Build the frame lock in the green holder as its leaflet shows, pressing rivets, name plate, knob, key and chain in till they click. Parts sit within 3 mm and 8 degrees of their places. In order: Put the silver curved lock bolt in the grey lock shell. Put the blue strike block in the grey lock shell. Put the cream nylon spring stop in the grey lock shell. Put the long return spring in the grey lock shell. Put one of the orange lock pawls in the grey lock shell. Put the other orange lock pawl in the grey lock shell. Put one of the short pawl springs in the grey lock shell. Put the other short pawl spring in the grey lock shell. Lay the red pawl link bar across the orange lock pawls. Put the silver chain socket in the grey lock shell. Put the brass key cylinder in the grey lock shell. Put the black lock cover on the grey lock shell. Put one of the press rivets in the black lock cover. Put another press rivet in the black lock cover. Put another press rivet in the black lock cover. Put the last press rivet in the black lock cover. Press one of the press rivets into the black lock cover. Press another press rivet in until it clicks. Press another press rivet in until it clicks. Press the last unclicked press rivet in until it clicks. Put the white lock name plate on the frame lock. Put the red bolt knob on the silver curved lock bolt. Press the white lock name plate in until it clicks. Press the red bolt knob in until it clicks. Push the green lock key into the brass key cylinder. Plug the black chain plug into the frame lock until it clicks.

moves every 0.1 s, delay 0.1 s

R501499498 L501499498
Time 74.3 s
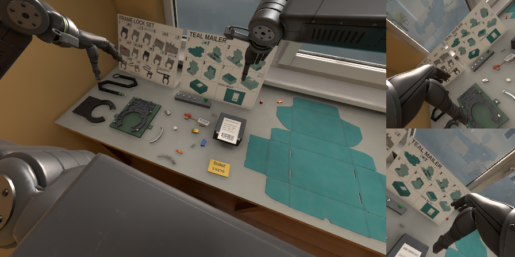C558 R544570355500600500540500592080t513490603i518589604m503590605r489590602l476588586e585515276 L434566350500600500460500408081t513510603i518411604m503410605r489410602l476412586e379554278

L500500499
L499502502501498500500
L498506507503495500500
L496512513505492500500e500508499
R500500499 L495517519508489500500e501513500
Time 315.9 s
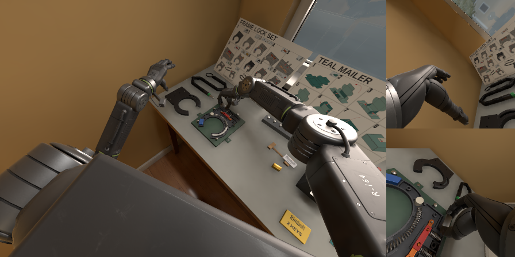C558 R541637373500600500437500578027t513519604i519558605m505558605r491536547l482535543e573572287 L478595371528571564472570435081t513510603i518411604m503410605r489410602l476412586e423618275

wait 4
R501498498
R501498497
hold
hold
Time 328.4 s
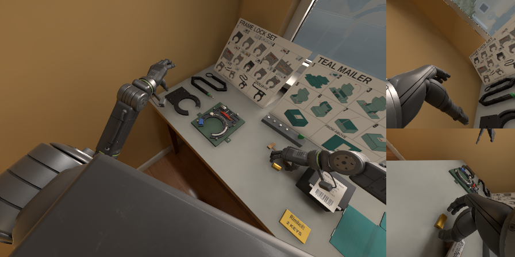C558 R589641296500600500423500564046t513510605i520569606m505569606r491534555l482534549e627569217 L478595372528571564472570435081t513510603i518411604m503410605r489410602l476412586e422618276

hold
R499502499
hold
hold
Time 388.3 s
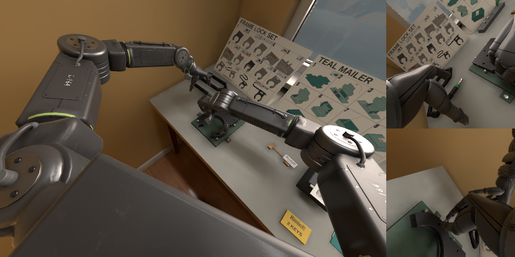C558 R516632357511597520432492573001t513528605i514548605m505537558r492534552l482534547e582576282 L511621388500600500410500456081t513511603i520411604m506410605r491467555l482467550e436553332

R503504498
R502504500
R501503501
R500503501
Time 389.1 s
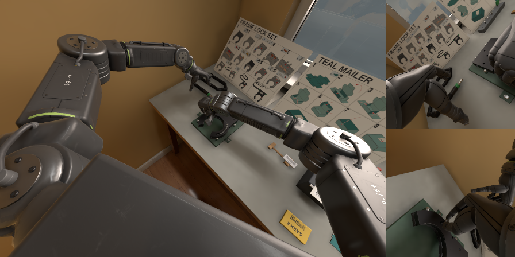C558 R516634357511597520432492573001t513528605i514548605m505537558r492534552l482534547e581578282 L511621388500600500410500456081t513511603i520411604m506410605r491467555l482467550e436553332

hold
Rt500506498i501495499
hold
hold
hold
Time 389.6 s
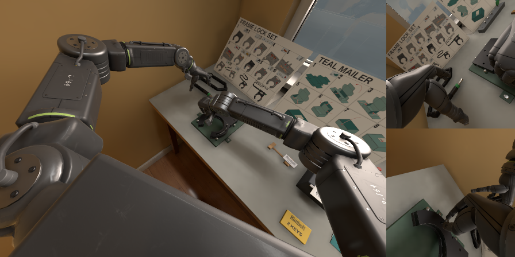C558 R516634357511597520432492573001t513529604i514548606m505537558r492534552l482534547e581578282 L511621388500600500410500456081t513511603i520411604m506410605r491467555l482467550e436553332

hold
hold
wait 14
Rt502505499
hold
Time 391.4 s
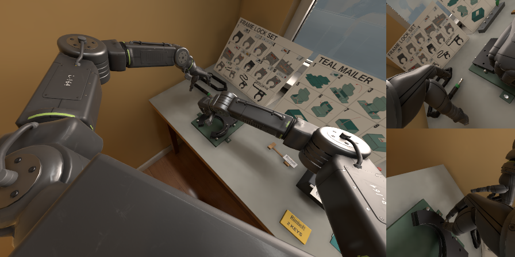C558 R516634357511597520432492573001t512529604i514548606m505537558r492534552l482534547e581578282 L511621388500600500410500456081t513511603i520411604m506410605r491467555l482467550e436553332

hold
hold
hold
hold
hold
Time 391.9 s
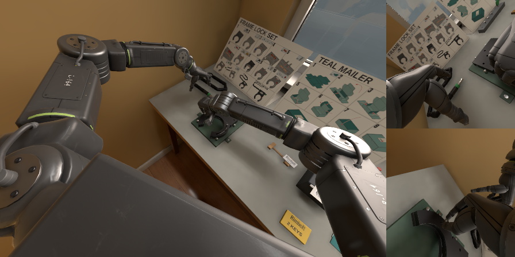C558 R516634357511597520432492573001t513528604i514548606m505537558r492534552l482534547e581578282 L511621388500600500410500456081t513511603i520411604m506410605r491467555l482467550e436553332

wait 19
Rt499505499i500494498
hold
hold
hold
hold
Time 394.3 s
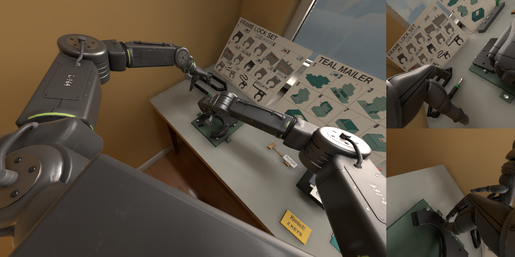C558 R516634357511597520432492573001t512528605i513548606m505537558r492534552l482534547e581578282 L511621388500600500410500456081t513511603i520411604m506410605r491467555l482467550e436553332

hold
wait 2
Rt502506498
hold
hold
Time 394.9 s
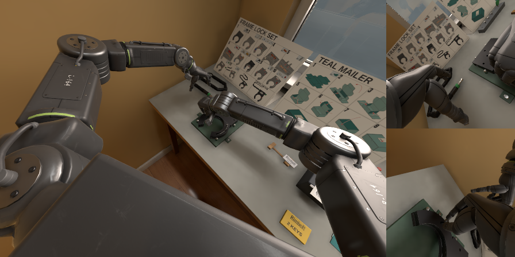C558 R516634357511597520432492573001t512528605i513548606m505537558r492534552l482534547e581578282 L511621388500600500410500456081t513511603i520411604m506410605r491467555l482467550e436553332

hold
hold
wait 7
Rt500505499
hold
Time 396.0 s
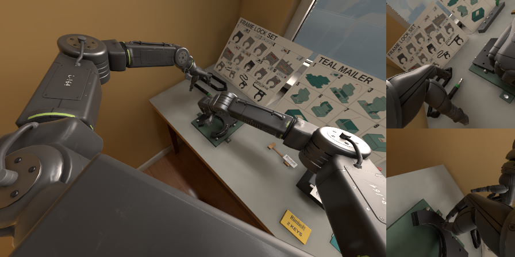C558 R516634357511597520432492573001t513528604i513548606m505537558r492534552l482534547e581578282 L511621388500600500410500456081t513511603i520411604m506410605r491467555l482467550e436553332

hold
hold
hold
hold
hold
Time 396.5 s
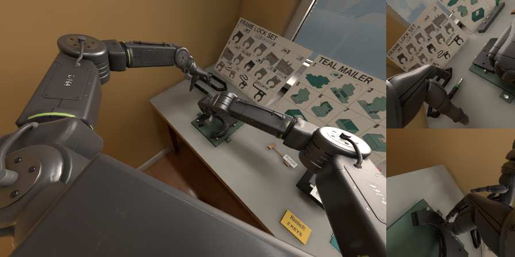C558 R516634357511597520432492573001t513528605i513548606m505537558r492534552l482534547e581578282 L511621388500600500410500456081t513511603i520411604m506410605r491467555l482467550e436553332

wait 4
R501500498
R502500498
R502502498
R501503498
R501504499
R500504499
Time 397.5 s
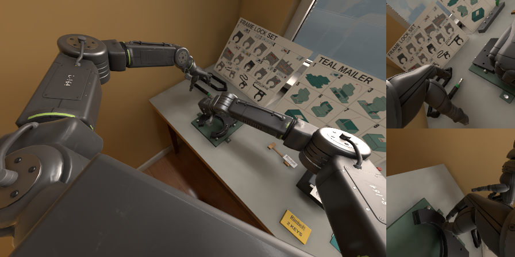C558 R517635357511597520432492573001t513528605i513548606m505537558r492534552l482534547e581578281 L511621388500600500410500456081t513511603i520411604m506410605r491467555l482467550e436553332

hold
hold
hold
hold
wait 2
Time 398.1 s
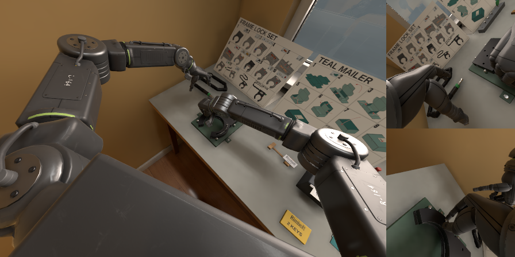C558 R517636357511597520432492573001t513528605i513548606m505537558r492534552l482534547e581579281 L511621388500600500410500456081t513511603i520411604m506410605r491467555l482467550e436553332

Rt500505499i501496499
Rt500502500i500498500
Rt500499500i500501500
hold
Rt500498500i500502500
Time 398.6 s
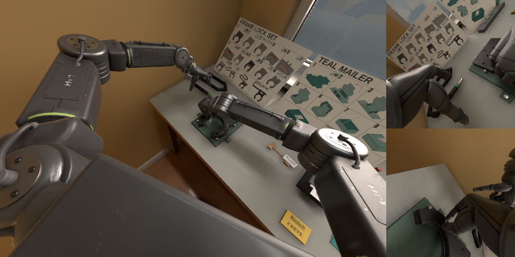C558 R517636357511597520432492573003t513527605i513549606m505537558r492534552l482534547e581579281 L511621388500600500410500456081t513511603i520411604m506410605r491467555l482467550e436553332

Rt500497500i499503500
Rt500495500i499506500m500500501
Rt500497499m500500502r500500502l500500501
hold
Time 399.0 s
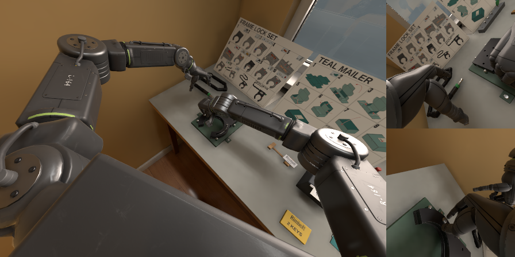C558 R517636357511597520432492573009t512523605i513553606m505537558r492534552l482534547e581579281 L511621388500600500410500456081t513511603i520411604m506410605r491467555l482467550e436553332

Rm500500502l500500501
Rt500501500m500500502r500500502l501499503
R500496498
R501492499m500500502l500500501
R504486501l500500501
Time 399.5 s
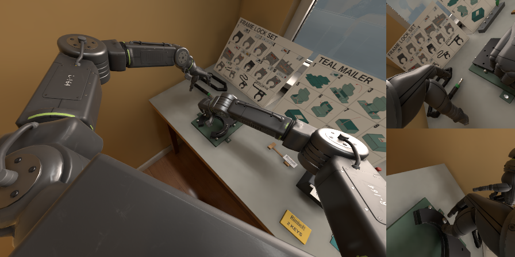C558 R517635357511597520432492573010t512524604i512555606m505536561r492534555l482533550e581579281 L511621388500600500410500456081t513511603i520411604m506410605r491467555l482467550e436553332

R507480504
R510481507
R512485509
R510491507
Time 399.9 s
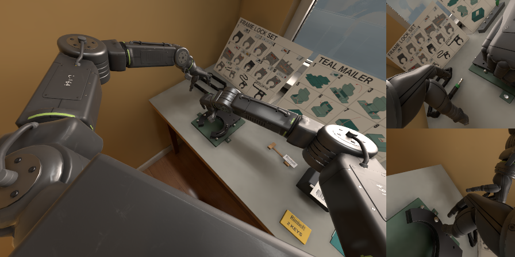C558 R519630359511597521432492573009t512524604i512555606m505536562r492534555l482533550e583576282 L511621388500600500410500456081t513511603i520411604m506410605r491467555l482467550e436553332

hold
hold
hold
hold
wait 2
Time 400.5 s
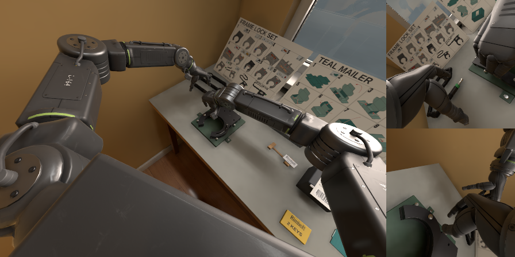C558 R521629361511597520432492573009t512524604i512555606m505536562r492534555l482533550e583574282 L511621388500600500410500456081t513511603i520411604m506410605r491467555l482467550e436553332

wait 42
R509495498t500498500i500502499
R520493496e514492496
R534492494
R545494493i500501500
R554498492
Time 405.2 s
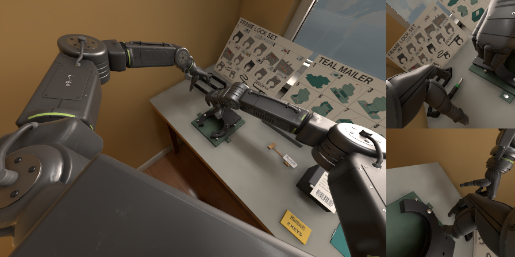C558 R526627360511597521432492573012t512522604i513557605m505537562r492534555l482533550e588573280 L511621388500600500410500456081t513511603i520411604m506410605r491467555l482467550e436553332

R560500492
R563502491499500499500
R564503491
R565503491e528494476
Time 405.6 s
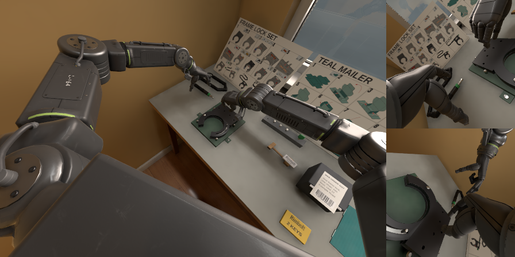C558 R545627358511597521432492573012t512522604i513557605m505537562r492534555l482533550e599571273 L511621388500600500410500456081t513511603i520411604m506410605r491467555l482467550e436553332

R565503491e526495475
R565503491e523496476
R564502491
R564503490
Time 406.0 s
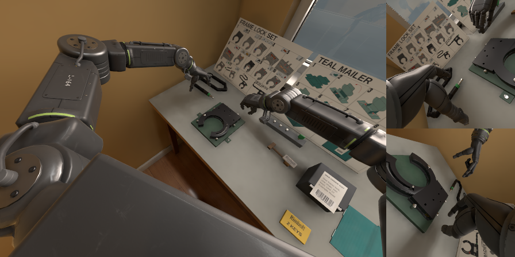C558 R567628355512597520432493573012t512522604i513557605m505537562r492534555l482533550e608570265 L511621388500600500410500456081t513511603i520411604m506410605r491467555l482467550e436553332

R563503491
R559504491
R553504492500500499500
R544505493
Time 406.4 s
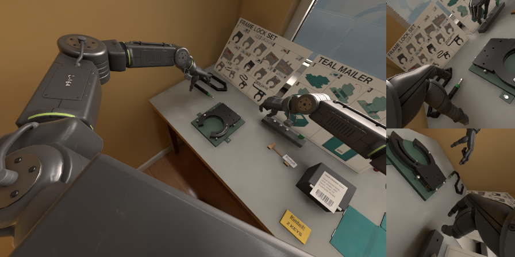C558 R588629353512597520432493573012t512522604i513557605m505537562r492534555l482533550e614571257 L511621388500600500410500456081t513511603i520411604m506410605r491467555l482467550e436553332

R536506494
R526506496
R517505497
R509503498
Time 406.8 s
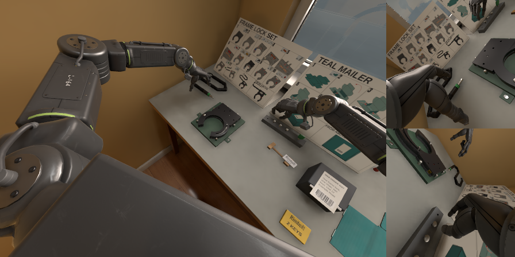C558 R601632351512597520432494573012t512522604i513557605m505537562r492534555l482533550e615573255 L511621388500600500410500456081t513511603i520411604m506410605r491467555l482467550e436553332

hold
hold
hold
hold
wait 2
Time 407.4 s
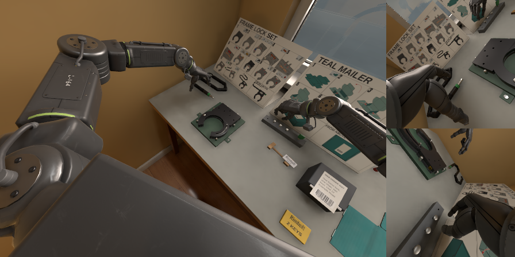C558 R604633351513597520432494573012t512522604i513557605m505537562r492534555l482533550e614574254 L511621388500600500410500456081t513511603i520411604m506410605r491467555l482467550e436553332

hold
hold
R499499499
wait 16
R496503496
R492507494e500500500
R490513493
R491516494
